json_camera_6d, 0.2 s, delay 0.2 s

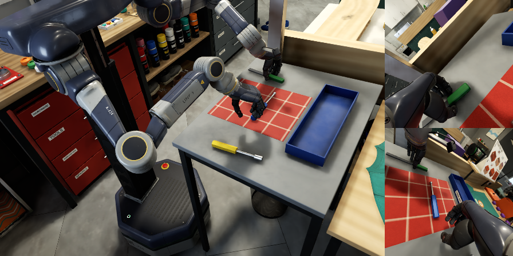R 181 -53 934, 14 72 68, 96 -25 7, 27, tips 15 26 124, 21 68 125, 4 68 126, -13 68 122, -28 70 109. L 326 -220 1163, 13 72 68, -78 50 -38, 34, tips 15 -23 124, 21 -72 125, 4 -71 125, -12 -72 122, -28 -74 109. Base. Camera 691, -13 -72 -68
{"right": {"position": [0.181, -0.053, 0.934], "rotation": [-0.223, -0.642, 0.733, 0.965, -0.254, 0.071], "gripper": 0.027, "thumb": [0.015, 0.026, 0.124], "index": [0.021, 0.068, 0.125], "middle": [0.004, 0.068, 0.126], "ring": [-0.013, 0.068, 0.122], "little": [-0.028, 0.070, 0.109]}, "left": {"position": [0.326, -0.220, 1.163], "rotation": [0.611, 0.476, -0.633, -0.780, 0.498, -0.379], "gripper": 0.034, "thumb": [0.015, -0.023, 0.124], "index": [0.021, -0.072, 0.125], "middle": [0.004, -0.071, 0.125], "ring": [-0.012, -0.072, 0.122], "little": [-0.028, -0.074, 0.109]}, "base": [0.000, 0.000, 0.000]}

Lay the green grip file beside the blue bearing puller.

{"right": {"position": [0.146, -0.012, 0.906], "rotation": [-0.629, -0.464, 0.624, 0.766, -0.509, 0.393], "gripper": 0.027, "thumb": [0.015, 0.026, 0.124], "index": [0.021, 0.067, 0.125], "middle": [0.004, 0.068, 0.126], "ring": [-0.013, 0.068, 0.122], "little": [-0.028, 0.071, 0.109]}, "left": {"position": [0.326, -0.221, 1.163], "rotation": [0.611, 0.476, -0.632, -0.780, 0.498, -0.379], "gripper": 0.034, "thumb": [0.015, -0.022, 0.124], "index": [0.021, -0.071, 0.125], "middle": [0.004, -0.071, 0.125], "ring": [-0.012, -0.072, 0.122], "little": [-0.028, -0.074, 0.109]}, "base": [0.000, 0.000, 0.000]}
